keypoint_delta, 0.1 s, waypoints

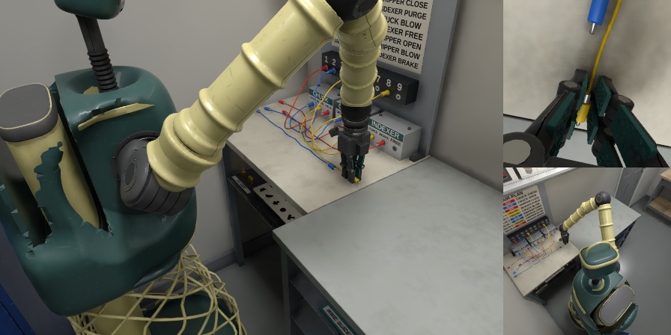R 251 695 957, 1 100 0, 90 0 44, 12. Base. Camera 1585, -5 56 83, 100 9 0

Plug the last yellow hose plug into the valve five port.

R489462500512500505490500495 B500500500
